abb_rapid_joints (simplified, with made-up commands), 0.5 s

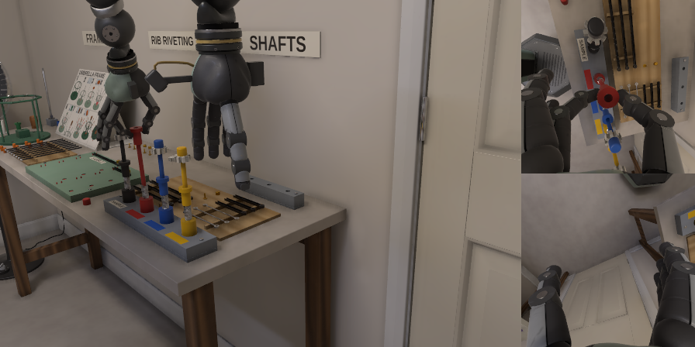R joints -39 133 22 112 -55 21 52, 483 -373 274, 0 0 -100, 0 100 0, 126, tips 0 -75 145, 23 74 147, 0 74 147, -23 74 147. L joints 116 7 -121 123 -71 8 29, 403 102 227, 9 28 -95, 98 16 14, 17, tips 0 19 144, 23 -77 145, 0 -16 146, -23 -78 145. Torso joints 834. Base. Camera 325 -989 465, 30 90 -32, 94 -33 -4
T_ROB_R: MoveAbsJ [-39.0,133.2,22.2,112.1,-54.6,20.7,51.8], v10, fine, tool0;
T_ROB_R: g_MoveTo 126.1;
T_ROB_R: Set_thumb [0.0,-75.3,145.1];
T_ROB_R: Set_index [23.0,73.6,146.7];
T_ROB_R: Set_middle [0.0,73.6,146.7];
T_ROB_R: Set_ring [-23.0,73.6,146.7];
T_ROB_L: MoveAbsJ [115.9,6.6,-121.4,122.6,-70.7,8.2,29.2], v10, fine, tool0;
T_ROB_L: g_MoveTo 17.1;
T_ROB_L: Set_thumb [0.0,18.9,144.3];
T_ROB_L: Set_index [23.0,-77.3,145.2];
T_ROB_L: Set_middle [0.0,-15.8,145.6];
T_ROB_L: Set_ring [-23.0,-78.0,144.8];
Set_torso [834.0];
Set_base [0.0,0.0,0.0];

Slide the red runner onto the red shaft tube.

T_ROB_L: MoveAbsJ [115.4,5.9,-122.7,122.3,-69.6,7.3,29.4], v20, fine, tool0;
T_ROB_L: g_MoveTo 2.3;
T_ROB_L: Set_thumb [0.0,7.1,139.9];
T_ROB_L: Set_index [23.0,-77.4,145.1];
T_ROB_L: Set_middle [0.0,0.6,139.2];
T_ROB_L: Set_ring [-23.0,-78.1,144.7];
Set_base [0.2,0.0,0.0];
